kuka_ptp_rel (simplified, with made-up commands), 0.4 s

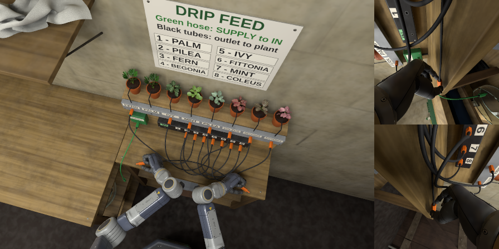R joints 1 32 -30 73 -44 -89 11, 574 -251 795, -11 -78 -61, 99 -13 0, 10, tips 15 29 125, 15 65 126, 7 44 74, -10 40 66, -22 39 59. L joints 4 39 -46 70 -35 -97 19, 572 210 795, -10 79 -61, -99 -13 0, 9, tips 15 -29 124, 15 -63 125, 6 -44 74, -10 -40 66, -22 -39 60. Torso joints 497. Base. Camera 345 -47 1985, 36 9 -93, 25 -97 1

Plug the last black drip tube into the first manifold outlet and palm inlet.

R: PTP_REL {A1 0.33, A2 -1.44, A3 -0.27, A4 2.03, A5 -0.65, A6 -0.76, A7 -0.86}
R: GRIP(9.7)
R: SET_index({index_x 0.1, index_y -1.1, index_z -1.0})
L: PTP_REL {A1 0.44, A2 -1.25, A3 -0.41, A4 1.87, A5 -0.85, A6 -0.91, A7 -0.40}
L: GRIP(9.5)
L: SET_index({index_x 0.2, index_y -0.9, index_z 0.2})
